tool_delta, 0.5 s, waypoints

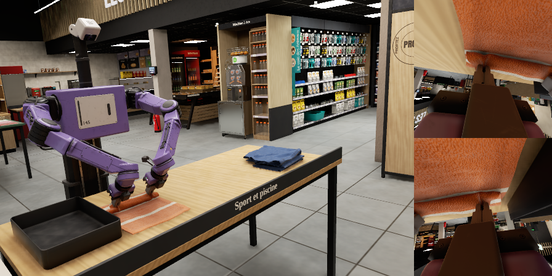R -417 510 1266, -45 75 48, -72 1 -69, 5. L -296 510 1382, -45 76 47, -72 0 -69, 5. Base. Camera 1361, -1 20 98, 100 7 0

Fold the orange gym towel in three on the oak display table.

R514500507500498500502 L514500507500498500501 B500500500
